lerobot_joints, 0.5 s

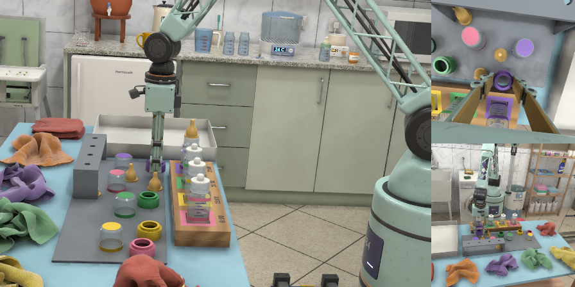R joints 20 38 108 0 34 -20, 726 -252 62, 1 0 -100, -1 -100 0, 56. Torso joints 29. Base. Camera 732 1453 683, -10 -95 -31, -99 8 8
{"j1.pos": 20.0, "j2.pos": 37.9, "j3.pos": 107.6, "j4.pos": 0.2, "j5.pos": 34.1, "j6.pos": -19.8, "grip.pos": 32, "t1.pos": 29.3, "forward.pos": 0.0, "left.pos": 0.0, "turn_left.pos": 0.0}

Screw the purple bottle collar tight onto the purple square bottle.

{"j1.pos": 20.0, "j2.pos": 32.5, "j3.pos": 105.0, "j4.pos": 0.1, "j5.pos": 42.7, "j6.pos": -30.3, "grip.pos": 27, "t1.pos": 29.4, "forward.pos": 0.0, "left.pos": 0.0, "turn_left.pos": 0.0}
